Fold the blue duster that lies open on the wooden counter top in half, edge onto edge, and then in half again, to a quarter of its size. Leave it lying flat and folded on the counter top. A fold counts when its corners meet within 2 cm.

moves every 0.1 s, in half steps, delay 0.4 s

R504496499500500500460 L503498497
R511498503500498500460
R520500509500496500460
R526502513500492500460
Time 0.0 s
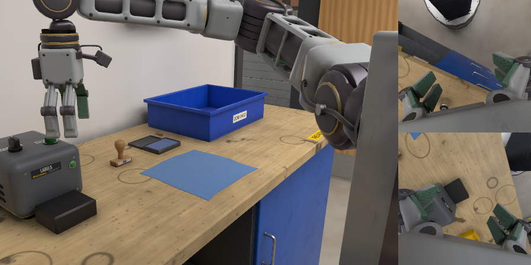C518 R439548409500600501513501401112e535502441 L447569284500600500512500401112e491523194

R528502515500492500460 L503496500
R526502513500492500469e495590510
R524502511500492500500
R522504509
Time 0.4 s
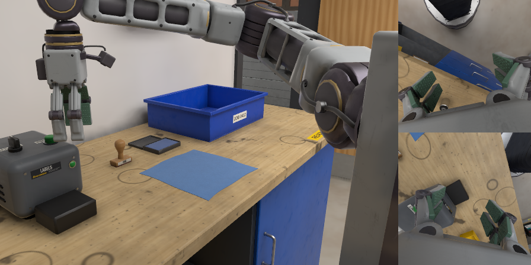C518 R441548410500600501515501401076e536506442 L447569284500600500512500401112e491523194

R522504509500496497500e496556496
R525504509501496499500e508516500
R524500511501496499500e514500503
R522502509500496500500e518494505
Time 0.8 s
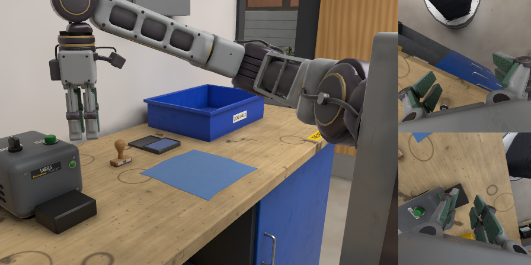C518 R445549413499600500520500402036e535526444 L447569284500600500512500401112e491523194

R520498509500496500500e518490505
R521502510501496499500e518490505
R519500512500496500500e521494505
R522502512500496500500e524496505
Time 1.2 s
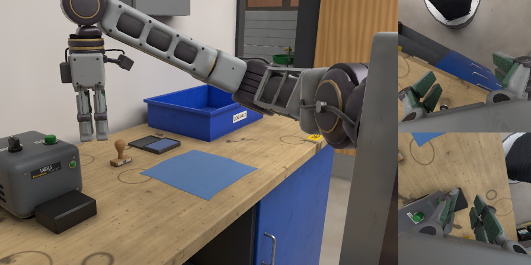C518 R449550416500600500523500403036e536536443 L447569284500600500512500401112e491523194

R522500512500496500500e520498503
R524502513501494499500e520498503
R522500512e520496503
R522500512500496500500e523496503
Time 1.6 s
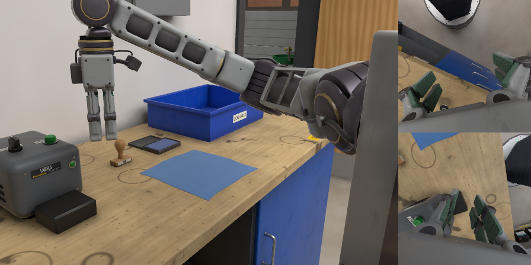C518 R453551418500600500526500404036e540536444 L447569284500600500512500401112e491523194

R522500512500496500500e518498502
R531504518500494500500e530502502
R542506524500492500500e540506501
R549508528500490500500e547508500
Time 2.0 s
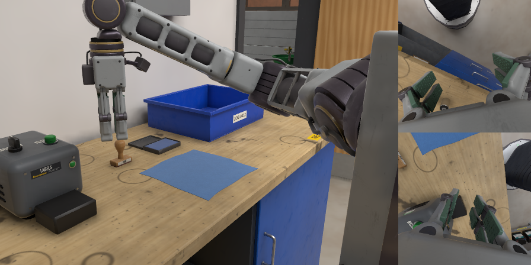C518 R457552421500600500530500404036e545537445 L447569284500600500512500401112e491523194

R554508534500488500500e554508499
R569514544499486499500e569512495
R582520552500484497500e581516490
R586522556500484500500e585520483
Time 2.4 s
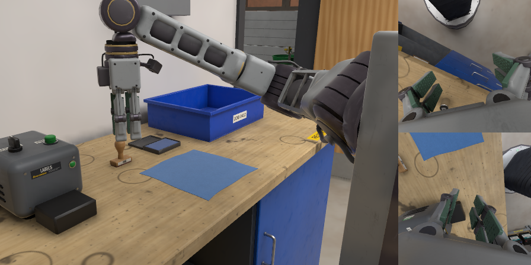C518 R464554425500600500534500406036e552538445 L447569284500600500512500401112e491523194

R586524556500484500500e584518478
R588524555499484499500e579516475
R586528553500482497500e574520471
R585530555501482499500e570524467
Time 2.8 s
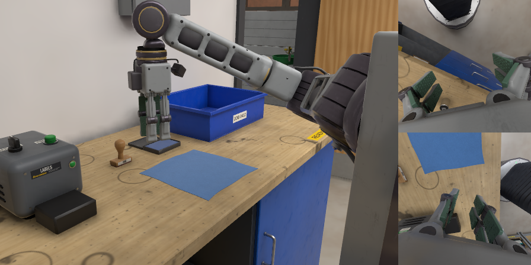C518 R476557433501600499543499410036e567541443 L447569284500600500512500401112e491523194

R583532553500482500500e565526464
R581534550499484499500
R578538547499484499500
R571542543501482499500
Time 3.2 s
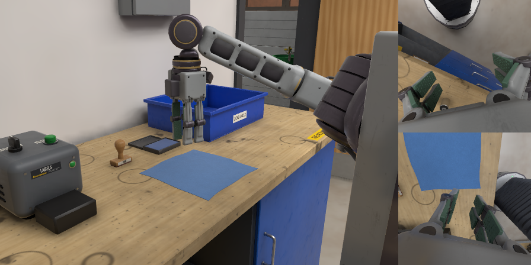C518 R493563445501600498554498416036e585546438 L447569284500600500512500401112e491523194

R563544540501482499500
R556548536500482500500e532520470
R545550527500484500500e522520474
R532554516500484500500e512532475
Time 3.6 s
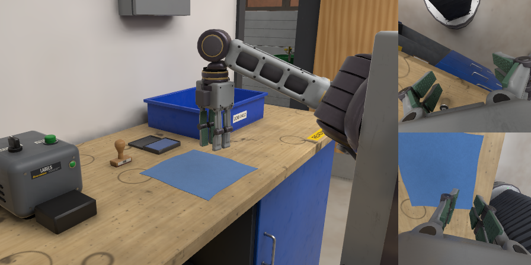C518 R510571456502600498564497423036e599551429 L447569284500600500512500401112e491523194

R520548509501486499500e501536480
R508526503500492500500e495526491
hold
hold
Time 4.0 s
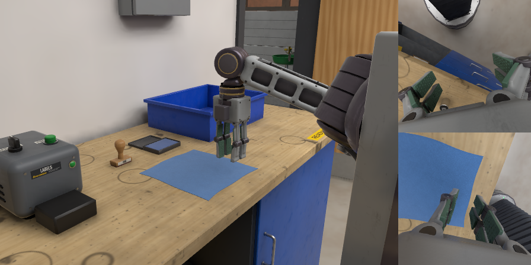C518 R522583465502600498574497433036e606555422 L447569284500600500512500401112e491523194

hold
hold
hold
R503494497
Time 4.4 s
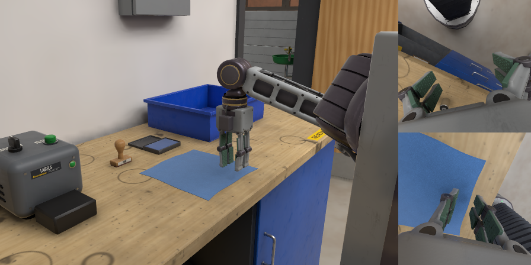C518 R523588466502600497577496437036e607560420 L447569284500600500512500401112e491523194

hold
R503494497
R503496497
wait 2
R502500496
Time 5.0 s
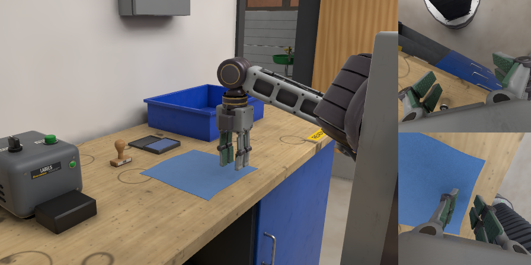C518 R523588465502600498577497437036e607560420 L447569284500600500512500401112e491523194

R500502494
R500506492
R500506492
R499506490
R500506492
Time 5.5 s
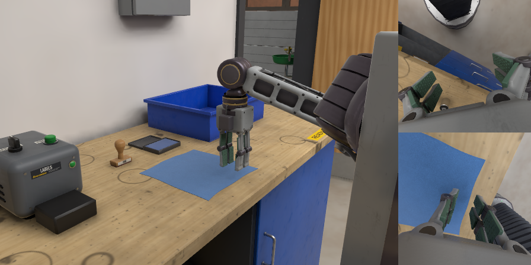C518 R523588465502600498577497437036e607560419 L447569284500600500512500401112e491523194

R500506492500498500500
R500506492
R499506490
R500506492
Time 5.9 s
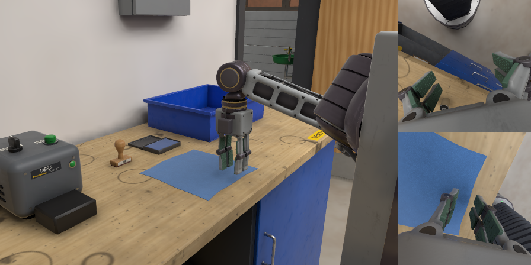C518 R523590463502600498577497437036e607561419 L447569284500600500512500401112e491523194

R500506492
R500506492
R500506492
R500506492
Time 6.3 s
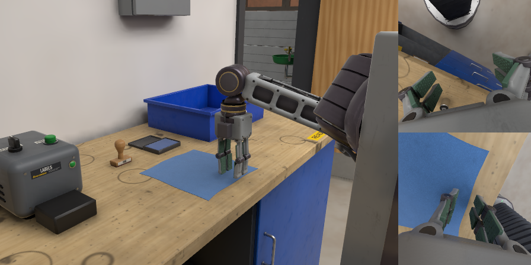C518 R522592462503600497578496437036e607561418 L447569284500600500512500401112e491523194

R499506490
R499506493
R500506497
R503508500
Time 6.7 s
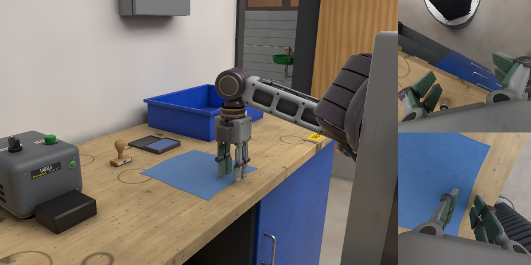C518 R522594461503600498578496437036e608562417 L447569284500600500512500401112e491523194

R504510499
R501496499
R503496500
R503498500
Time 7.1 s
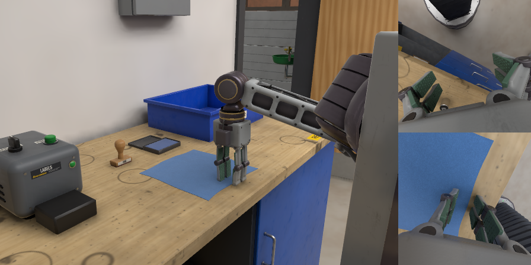C518 R521596460503600498578496437036e608562417 L447569284500600500512500401112e491523194

hold
hold
hold
R503502497
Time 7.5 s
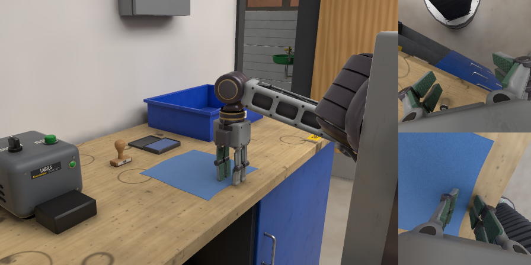C518 R521596460502600498578497437036e608563417 L447569284500600500512500401112e491523194

R506504497
R517504492
R530504485
R543504479499498499500
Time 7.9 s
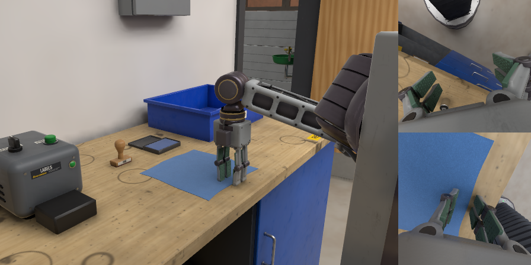C518 R521596460502600498578497437036e608563417 L447569284500600500512500401112e491523194

R553504475
R556504475
R555504473499500499500
R549504476
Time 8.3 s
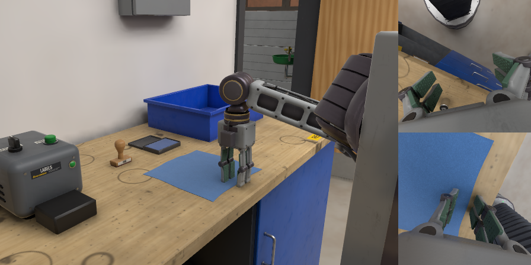C518 R525596458502600498578497438036e610563414 L447569284500600500512500401112e491523194

R542504480499498499500
R527504488
hold
hold
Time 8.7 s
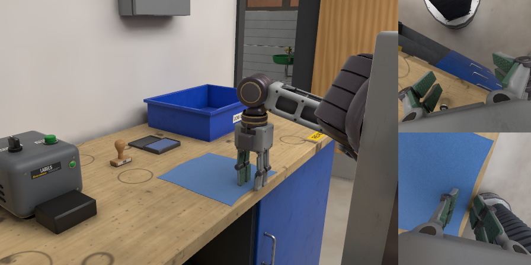C518 R535596453502600499579498438036e618563405 L447569284500600500512500401112e491523194

hold
R506506497507500510500e501528469
R507508496514500520500e506554434
R509510495519502526500e508556415
R506510495521502525500e501556411
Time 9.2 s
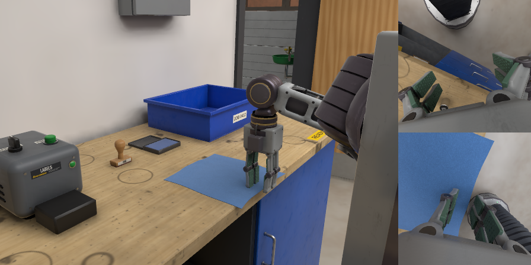C518 R539597451502600499579498439036e622563400 L447569284500600500512500401112e491523194

R504510496521500525500e493560405
R504510496519500526500e490552402
R504510496520500527500e494536404
R504508496521500525489e496526408
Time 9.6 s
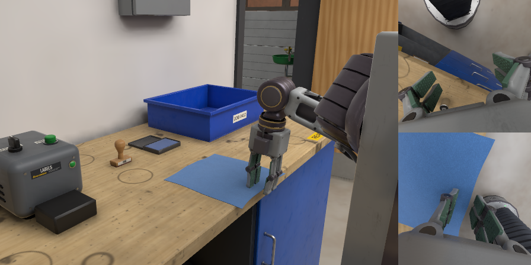C518 R540597451490599507578512439036e623571389 L447569284500600500512500401112e491523194

R504504499512500516500
R503500500503500506480
R503498500
R503498500499500499491
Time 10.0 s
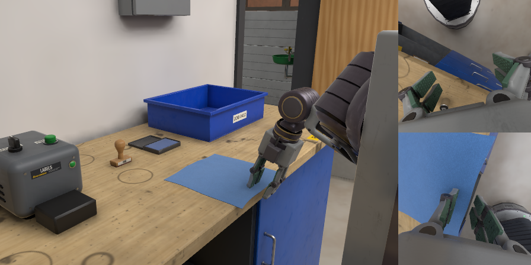C518 R540598450474594520575533442036e622580369 L447569284500600500512500401112e491523194

R503496500499500499493
R503494500499500499495
R501494499
R501496499
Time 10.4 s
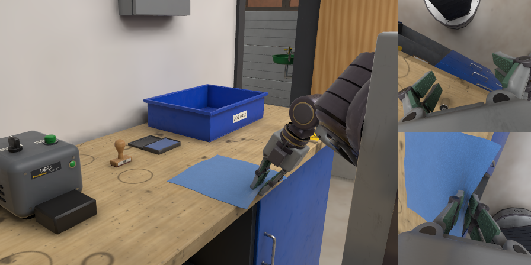C518 R540598450465589527571545445014e622582362 L447569284500600500513500401112e491523194

R501492499497500497500
R501488501495500494500
R500484503490500487490
R497484503488500484500
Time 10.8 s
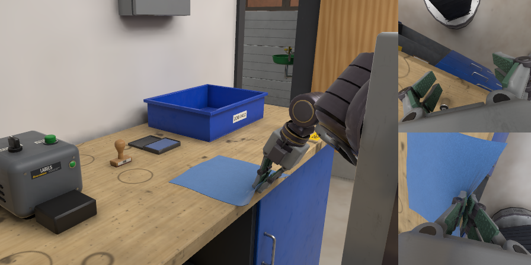C518 R541597450465590527571544445004e622582363 L447569284500600500512500401112e491523194

R499490501492500488500
R500496500
hold
hold
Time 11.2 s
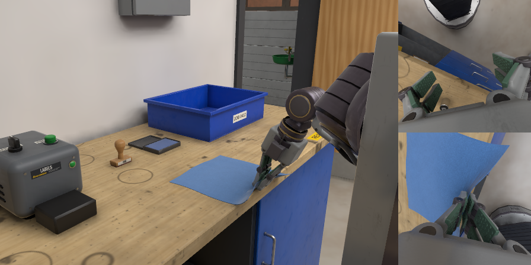C518 R540595450469592524573539444002e622580369 L447569284500600500512500401112e491523194

hold
R500496500497500497500
R496492504489500488500
R490486507481500477500
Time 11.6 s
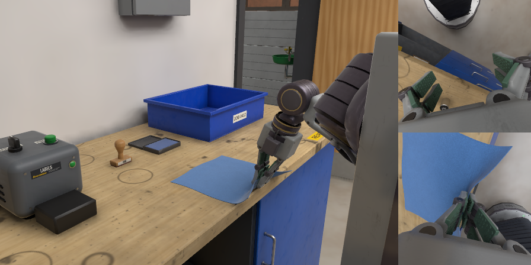C518 R540594451474595520575533442002e623579375 L447569284500600500512500401112e491523194

R484482512477500470500
R483482514474500467500
R480482516475500468500
R477482516477500470500e459434611
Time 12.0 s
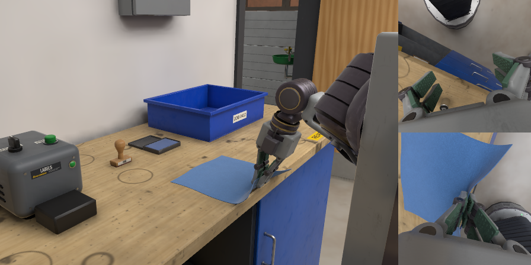C518 R539594451477596517576529441002e622578379 L447569284500600500512500401112e491523194

R473484520478500471500e466408607
R471486525481500474500e462402597
R478492518488500484500e467438561
R490494507e482476525
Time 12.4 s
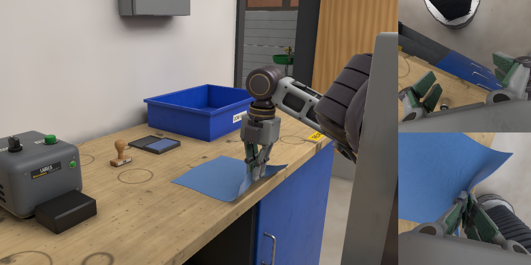C518 R536591454497600502579504439002e615570403 L447569285500600500512500401112e491523194

Re497494506
hold
hold
hold
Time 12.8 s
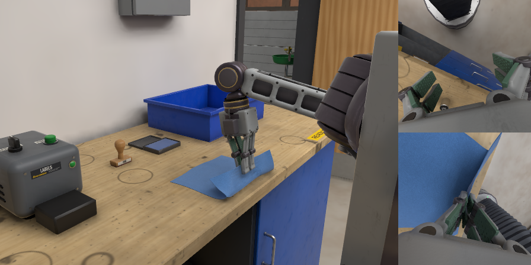C518 R529589459518597486577477441002e608553422 L447569284500600500512500401112e491523194

hold
hold
hold
hold
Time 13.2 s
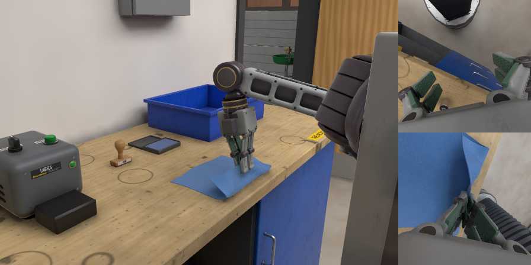C518 R529589459518598486577478440002e608552422 L447569284500600500512500401112e491523194

hold
hold
hold
hold
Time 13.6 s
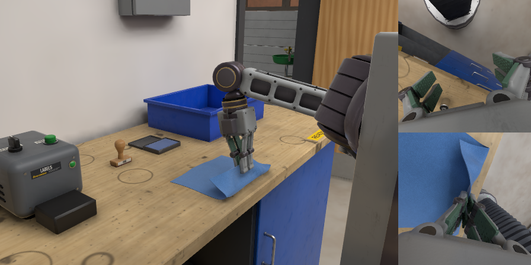C518 R529589459518597486577478440002e608552422 L447569284500600500512500401112e491523194

hold
hold
hold
hold
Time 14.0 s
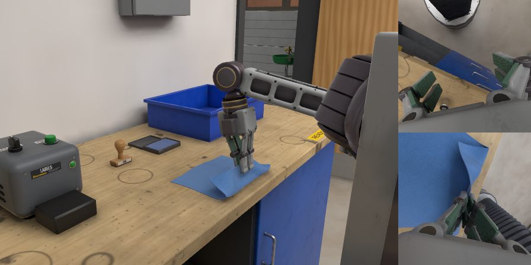C518 R529589459517598486577478440002e608552422 L447569284500600500512500401112e491523194

hold
hold
hold
hold
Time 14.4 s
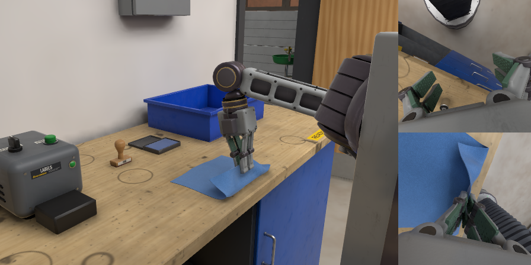C518 R529589459517598486577478440002e608552422 L447569284500600500512500401112e491523194

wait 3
R493500507501502501500
R481504515503502503500
R471506522504500504500
R465506527504500504500e463520519
R459502533e451530521
R454500535501500504500
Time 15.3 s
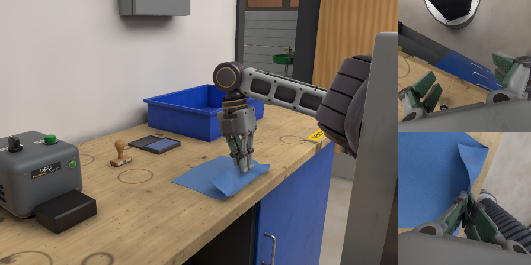C518 R529589460517598487577478440002e608552423 L447569284500600500512500401112e491523194

R455498534
R461500531
R465498527
R471498522
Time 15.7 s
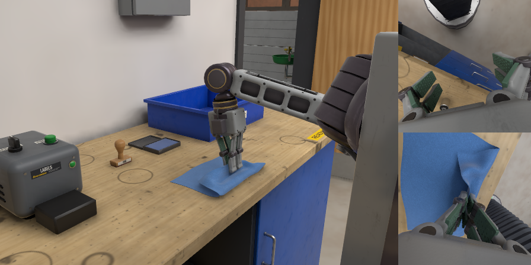C518 R521591465515598488577481439002e601556426 L447569284500600500512500401112e491523194

R486498511
R497498503
hold
hold
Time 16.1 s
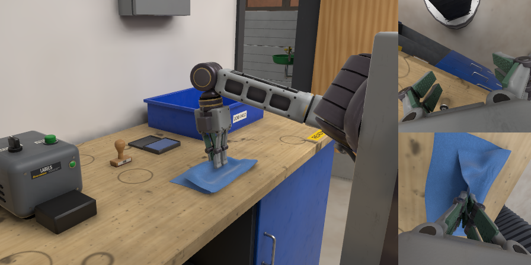C518 R512591472514598488578482439002e592555432 L447569284500600500512500401112e491523194

hold
hold
hold
hold
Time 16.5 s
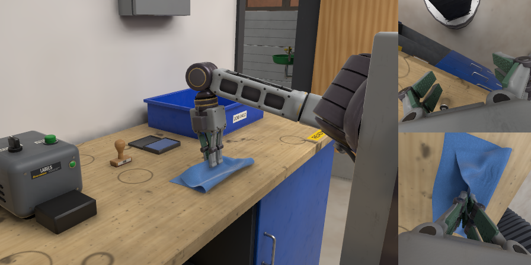C518 R510592474513598489578483439002e590554433 L447569284500600500512500401112e491523194

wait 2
R493502507493500490500
R483508516486500480500
R478510521482500475500e427452542
R480508519482500475500e428442538
R484504515485500481500e437448529
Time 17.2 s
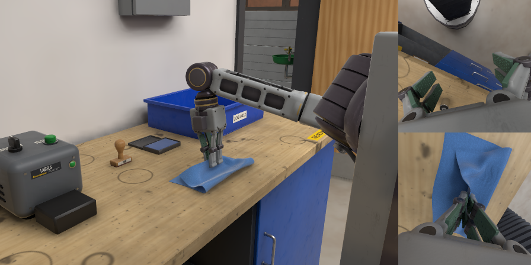C518 R510592474514598488577482439002e590554433 L447569284500600500512500401112e491523194

R488500511490500487500e450460520
R494498505
hold
R503498500500500500500
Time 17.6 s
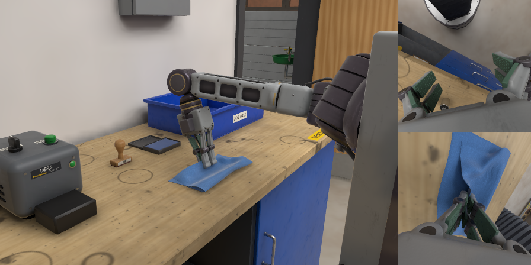C518 R505594479531592476572461443002e577546440 L446569285500600500512500401112e491523194

hold
hold
R503496497
hold
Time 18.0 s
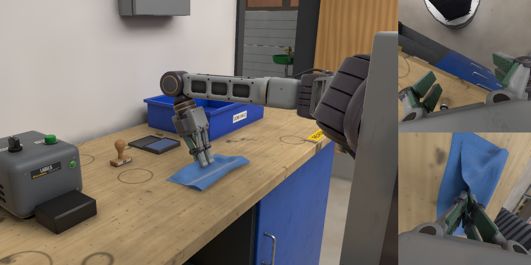C518 R503595480534590473571456444002e571541443 L447569284500600500512500401112e491523194

R501496499503500503514
R499494501507500510500
R491492505514500517530e519526491
R487492510518500525500e526544484
R481496512522500529518e527544482
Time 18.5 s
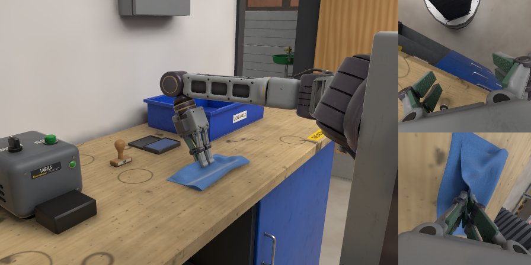C518 R504595480535590473571456445002e571541443 L447569284500600500512500401112e491523194

R481500515523500530500e532536481
R481502515523500528500e529534481
R484508512522500526500e523544478
R488510508515500519500e516540479
